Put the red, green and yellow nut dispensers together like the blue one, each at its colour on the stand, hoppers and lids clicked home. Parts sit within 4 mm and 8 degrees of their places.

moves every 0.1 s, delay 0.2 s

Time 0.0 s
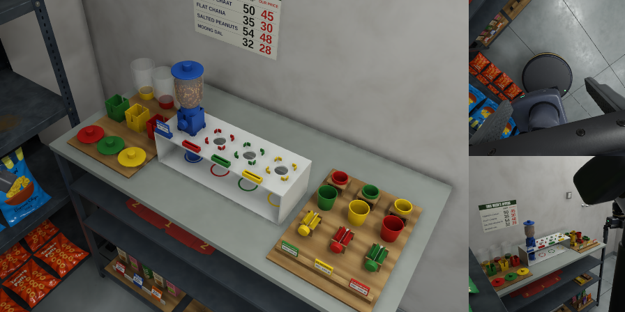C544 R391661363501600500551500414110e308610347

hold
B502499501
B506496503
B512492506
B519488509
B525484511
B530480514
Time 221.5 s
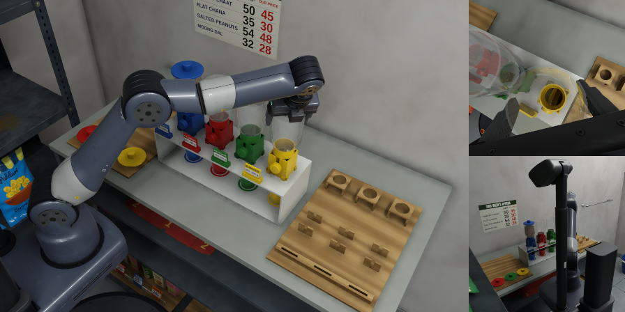C544 R534683478494589545599499514087e454635436

R500517500
R500519501
R500521501
R501500500500500501500
hold
hold
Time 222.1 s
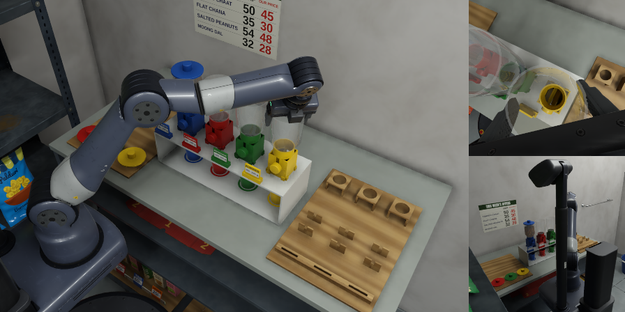C544 R534683478495589545599499513087e454634436

hold
R499500500
hold
R499500500500500500521
hold
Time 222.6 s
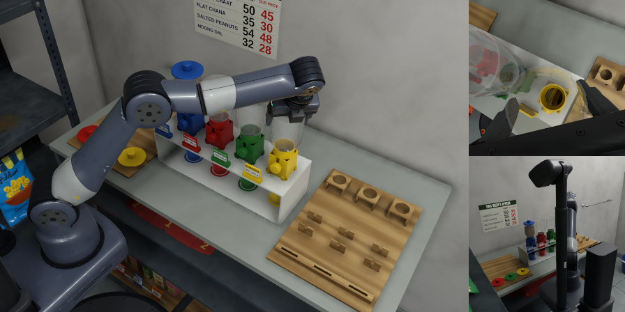C544 R534683478494589545599500513087e455635436

hold
hold
hold
hold
R499497500
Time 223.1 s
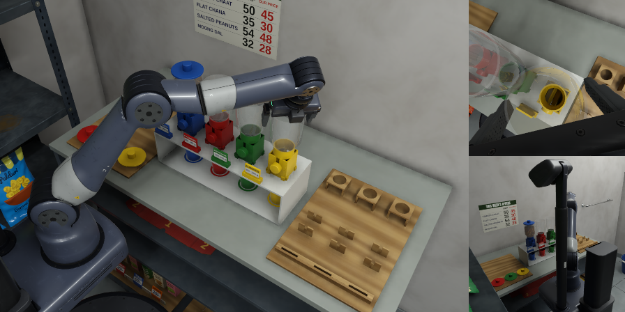C544 R534683478494589545599500513108e455635436

R499490500
R499480500
R498470499
R493467500500501500500
R483471501
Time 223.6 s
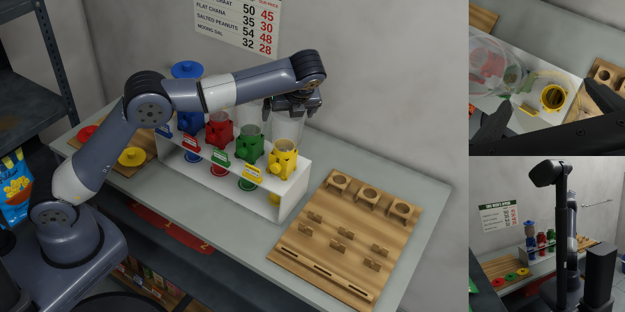C544 R534677479494589545599500513108e455635436

R470477504500502500500
R457484506499503501500
R449491508499505501500
R448496509499508501500
R446499510498510501500
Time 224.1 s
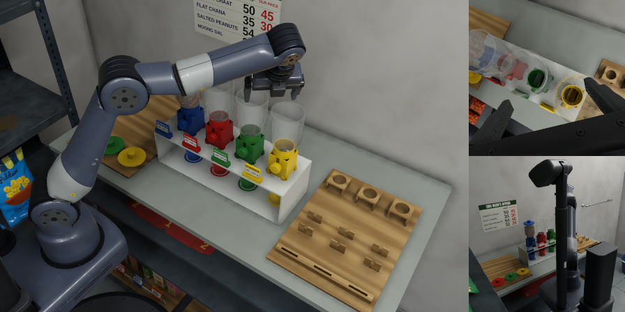C544 R520665481495589545600501509108e444626436

R447503510497511502500
R449506511497512502500
R450507512497513502500
R450509513497514502500
R450511514497514502500
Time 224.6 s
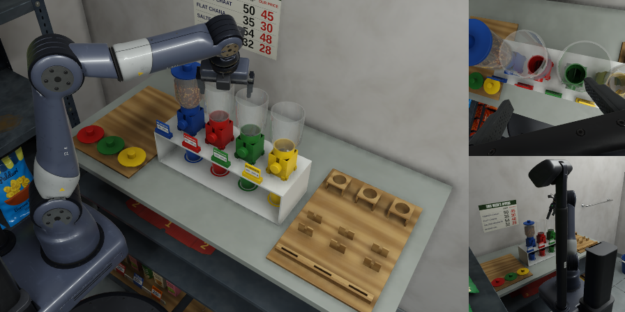C544 R492666487502591541599503488108e414613432

R450512515497513502500
R451513515498513503500
R452515516498514503500
R454516516497514502500
R454517517497514502500
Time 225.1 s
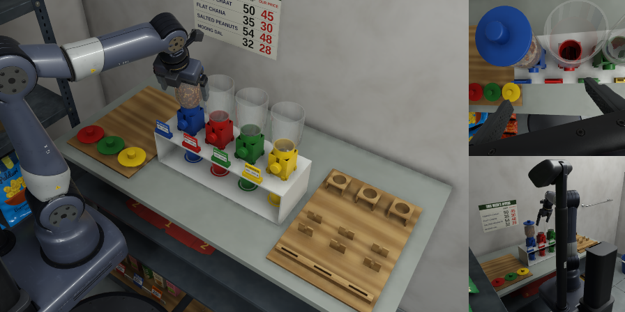C544 R465673496508593536593506463108e394610425

R455518518498514502500
R455520519498514503500
R456521519498513503500
R457522519497513502500
R458523520497514502500
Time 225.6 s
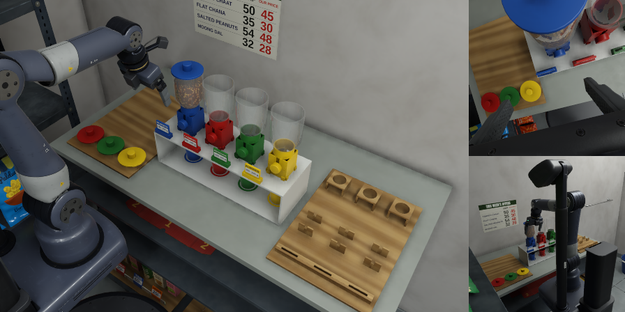C544 R440683506513595528580506440108e389610419

R458525521498514503500
R460525522498514503500
R460525522498514503500
R460527523498514502500
R461528522498514502500
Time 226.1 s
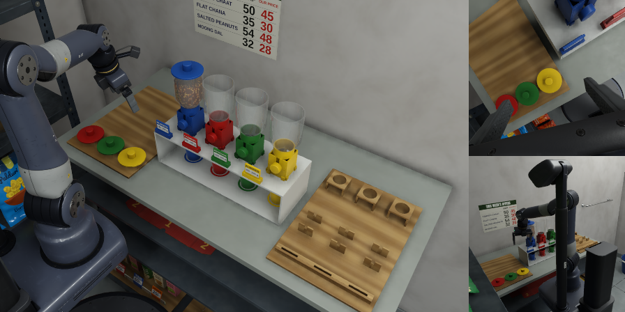C544 R417696518516597519562505422108e393610426

R462529522498514503500
R464529523498514503500
R465530523498514503500
R465532523498514502500
R467533522498512502500
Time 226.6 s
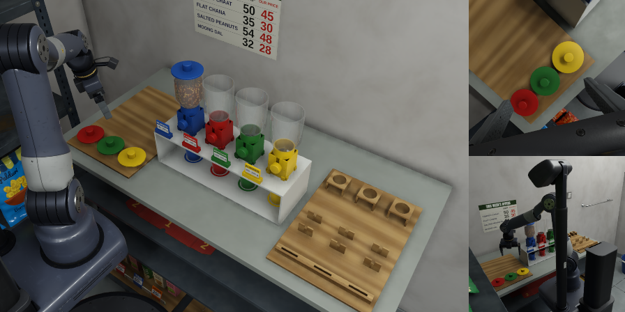C544 R396712530516598510539503408108e392613448

R468535523498511502500
R470537523499509502500
R473537521500506502500
R477537519500504501500
R484532514500502501500
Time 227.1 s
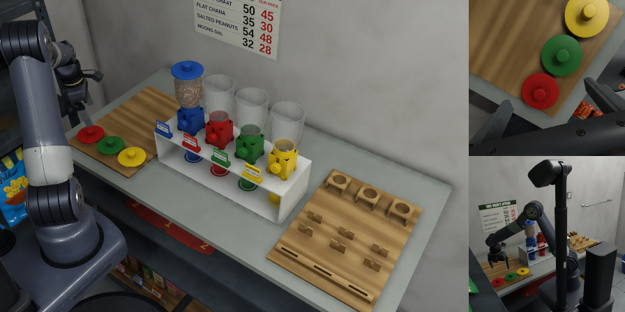C544 R378731543515599503519500402108e384623471

R491526508
R497516503
R500506500
hold
hold
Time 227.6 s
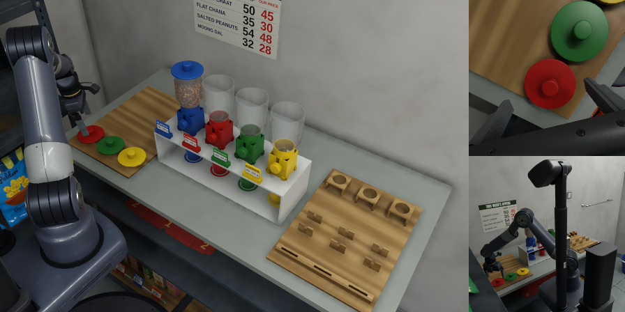C544 R372746549514599502517500401108e379633484

hold
hold
R502499498
hold
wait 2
R501504499500501500460
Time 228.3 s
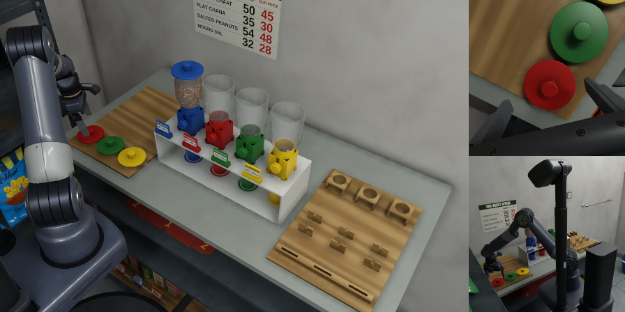C544 R373745549513599502517500401108e380633484

R502509497500501500460
R502513497500500499460
R502515497500500499460
R501515498500500500461
R501511499
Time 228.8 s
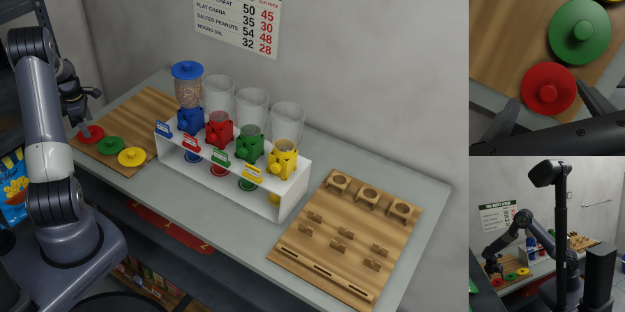C544 R373750548514599502516500401082e379634485

hold
R500501499
hold
hold
R501499499501500500466
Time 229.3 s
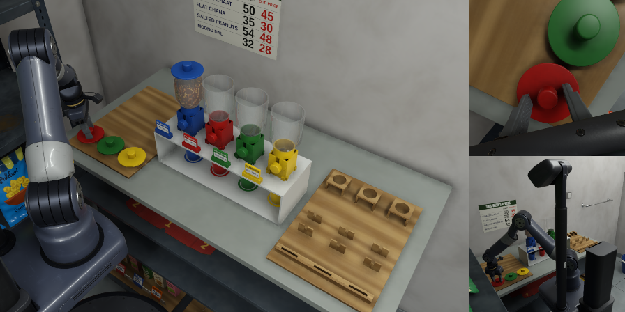C544 R373754548514599502516500401048e379637487

hold
hold
hold
hold
hold
R500495499
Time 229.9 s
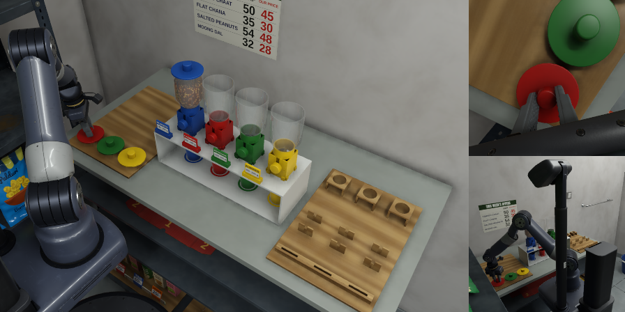C544 R374754548514599503516500401026e379636487

R500487499
R504476496
R510465492
R517457487
R522453483
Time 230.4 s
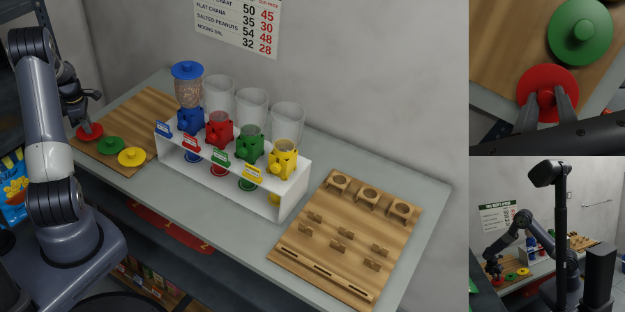C544 R374749548514599503516501401026e380633484

R525455481499500500500
R528455480
R530455479
R529457478
R530457479
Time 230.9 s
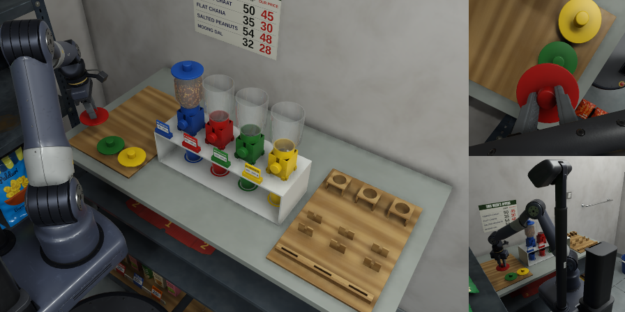C544 R386725539514599503516500401026e387620467

R532457478
R533460479
R534459479
R534460480
R535461481
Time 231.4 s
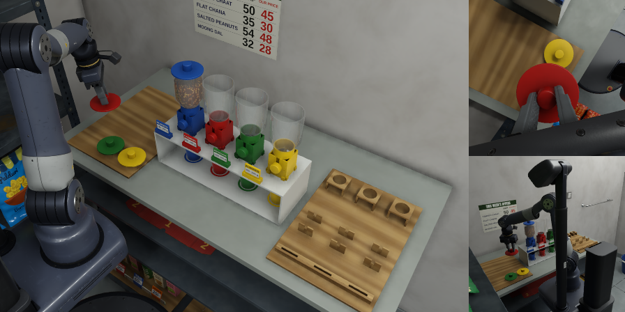C544 R402702528514599503516500401026e393613447

R537463482
R539463482
R541464482
R541467484
R543468485
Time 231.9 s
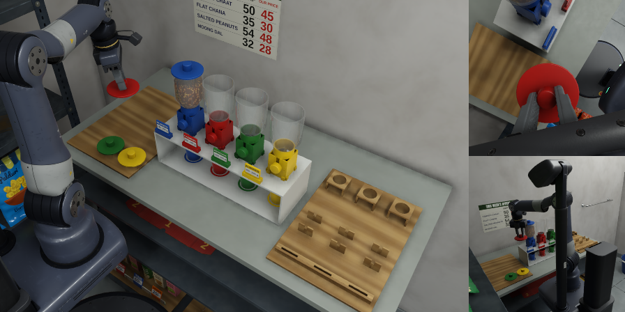C544 R422681517514599503516500401026e395610434

R545471486
R547474488
R549477490499500500500
R552481492
R553486495
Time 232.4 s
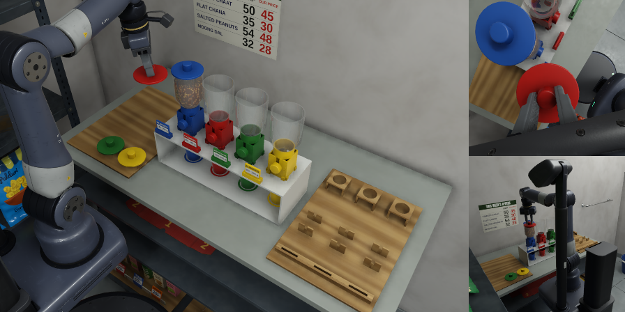C544 R445664509514599503517500401026e397610433

R554492497
R556498500
R552505503
R546511504
R532515504
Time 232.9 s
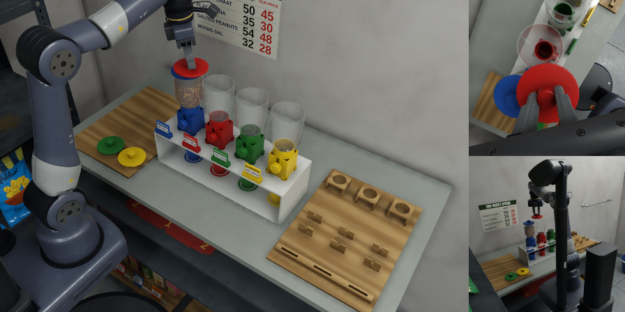C544 R474658507513599502517500401026e410613443

R518516502
R507512501
R501506500501500500500
R499501499
hold
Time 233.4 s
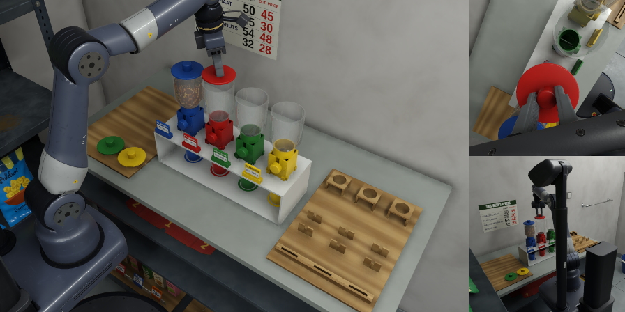C544 R490665508514599502517499401026e420618450

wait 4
R499499499
hold
hold
hold
R500501499
R499503499
R499505499
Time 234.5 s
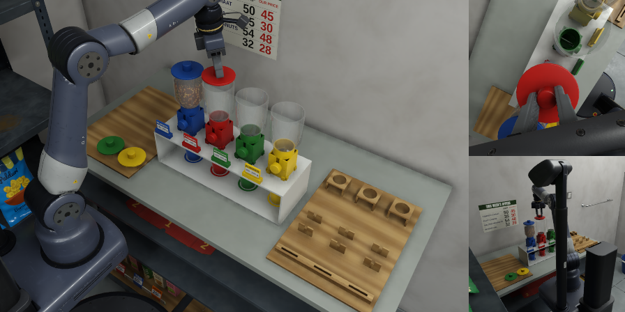C544 R489665508514599503517500401026e420617449

R500505498
R500505498
R500505498
R499505499
R499505499
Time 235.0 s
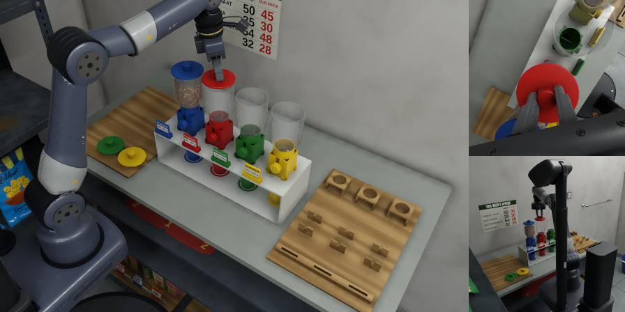C544 R489668508514599503517500401026e420617449

R500505499
R500505499
R500505499
R499507499
R500509499
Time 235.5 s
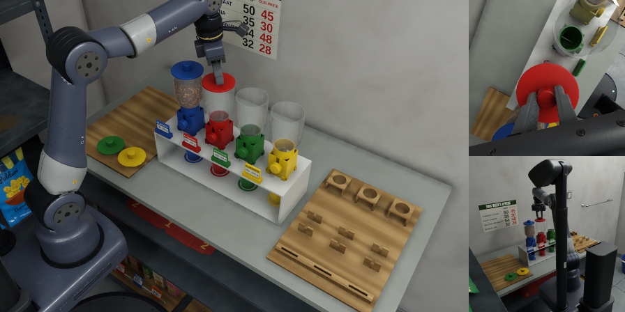C544 R489671508514599503517501401026e419617449

R500512499
R500514499
R500517500
R500518500
R500521500
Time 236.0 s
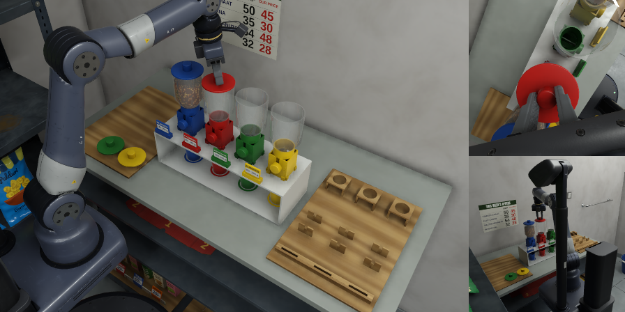C544 R489671508515599504517501401026e419617448

R501500500500500501500
hold
R500500500499500501500
hold
hold
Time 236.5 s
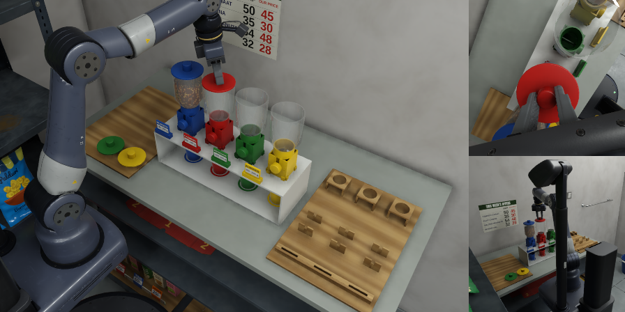C544 R490671508515599503516501401026e419617448

hold
R500501498499500501522
hold
R500500499
hold
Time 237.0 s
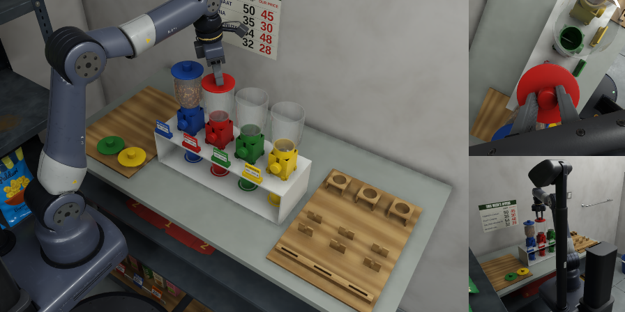C544 R489671508514599503517500401034e419617448

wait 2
R499498499
R499491499
R498484499
R493479501
R484478503
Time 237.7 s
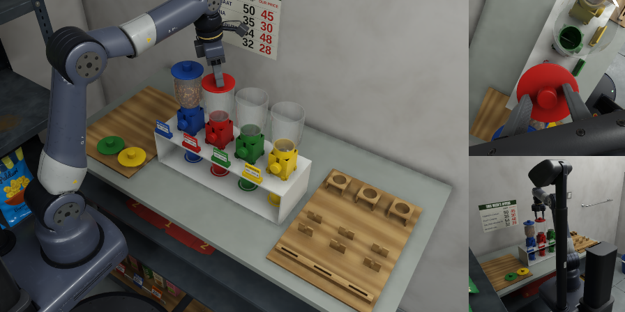C544 R489670508514599502516500401048e419617449

R470482506
R459490508
R453498509
R450505510
R450512511
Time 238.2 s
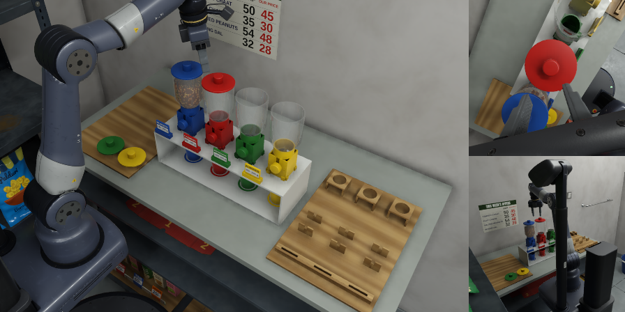C544 R477661511514599502517500401048e413615447

R452517511
R453522510
R454525510
R457528510
R460530510
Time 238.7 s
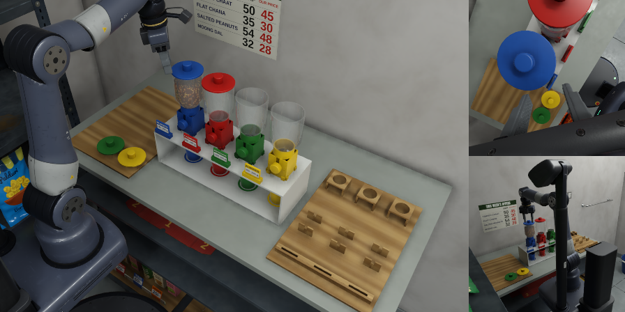C544 R451668517514599502516500401048e402612441

R460534510
R462535509
R464537508
R466538508
R468539508
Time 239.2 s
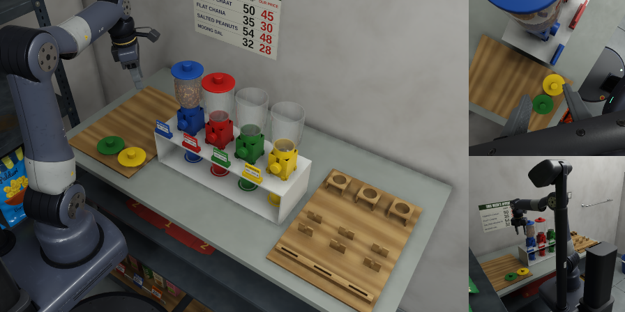C544 R429685523514599502516500401048e398612442

R469541508
R470542508
R472543507
R473543506
R474545506
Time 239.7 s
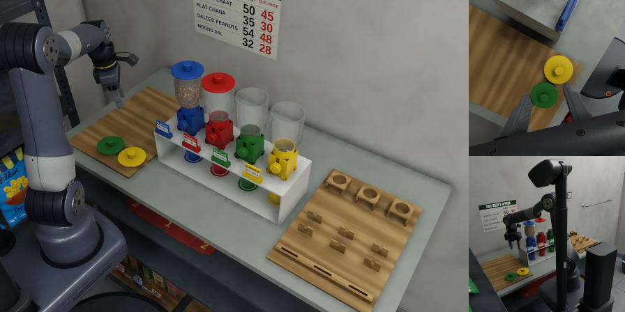C544 R411707528514599502516499401048e395614450

R476546506
R479546506
R483543504
R487539502
R493528501
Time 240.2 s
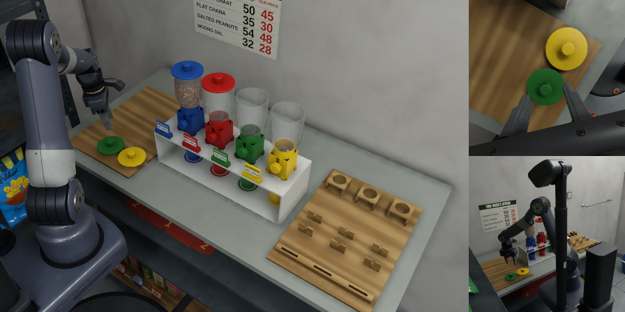C544 R397732532514599502516499401048e392620466

R498519500
R500509499
hold
hold
hold
